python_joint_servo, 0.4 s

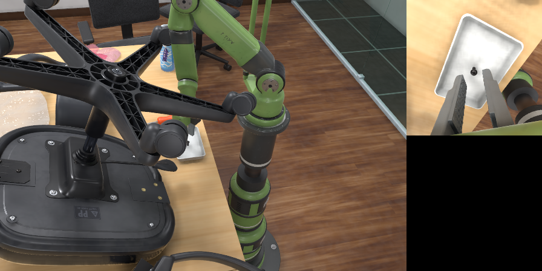R joints 20 44 143 -1 -8 -145, 230 -82 42, 0 1 -100, -76 -65 -1, 26. Camera 390 830 957, -16 -70 -70, -98 20 3
arm.servo_j([0.348, 0.765, 2.492, -0.018, -0.135, -2.536])
arm.gripper.move(0.026)

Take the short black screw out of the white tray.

arm.servo_j([0.340, 0.864, 2.472, 0.026, -0.225, -2.526])
